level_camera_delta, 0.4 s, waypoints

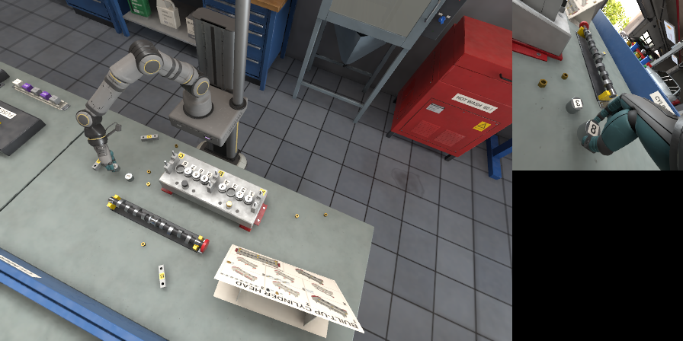R -498 931 497, -1 100 0, 27 0 -96, 15, tips 13 19 104, 12 56 105, 5 36 57. Base. Camera 990, 9 87 48, 99 -10 0

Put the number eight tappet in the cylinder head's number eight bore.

R570430450500499500486t501511498i502490497m500500497 B500500500
